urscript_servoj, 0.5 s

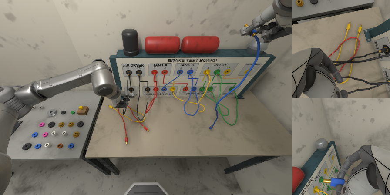R joints 142 88 -109 123 -100 97 -24, 522 -336 576, 68 10 -73, 4 -99 -10, 0, tips 18 40 121, 24 64 124, 7 48 68, -11 47 60. L joints 57 52 -53 118 -117 82 0, 554 79 240, 43 -70 -56, 1 -62 78, 7, tips 17 -34 123, 18 -68 124, 7 -47 80, -10 -43 72. Torso joints 825. Base. Head -1 47. Camera 135 -2 703, 68 -1 -73, -1 -100 0
servoj([2.4753, 1.5291, -1.9091, 2.1426, -1.7398, 1.6970, -0.4222]) # right
rq_move(255) # right
set_thumb([0.018, 0.040, 0.121]) # right
set_index([0.024, 0.064, 0.124]) # right
set_middle([0.007, 0.048, 0.068]) # right
set_ring([-0.011, 0.047, 0.060]) # right
servoj([0.9974, 0.9084, -0.9250, 2.0513, -2.0496, 1.4377, -0.0012]) # left
rq_move(238) # left
set_thumb([0.017, -0.034, 0.123]) # left
set_index([0.018, -0.068, 0.124]) # left
set_middle([0.007, -0.047, 0.080]) # left
set_ring([-0.010, -0.043, 0.072]) # left
set_torso([0.825])
set_base([0.000, 0.000, 0.0000])
set_head([-0.0111, 0.8212])

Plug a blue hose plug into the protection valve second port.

servoj([2.4754, 1.5292, -1.9091, 2.1421, -1.7393, 1.6974, -0.4233]) # right
set_thumb([0.025, 0.059, 0.112]) # right
set_index([0.022, 0.045, 0.114]) # right
set_ring([-0.011, 0.047, 0.061]) # right
set_thumb([0.017, -0.034, 0.122]) # left
set_index([0.018, -0.067, 0.124]) # left
set_middle([0.006, -0.048, 0.080]) # left
